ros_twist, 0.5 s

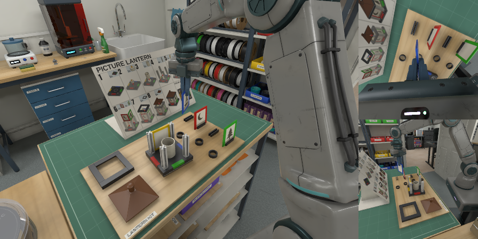R 611 -47 179, 1 0 -100, -73 -69 -1, 3. Camera 49 236 492, 75 -34 -57, -43 -90 -2

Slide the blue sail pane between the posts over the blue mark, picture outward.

twist: {linear: {x: -0.180, y: 0.136, z: 0.066}, angular: {x: -0.01, y: 0.00, z: 1.51}}
gripper: {position: 0.000}
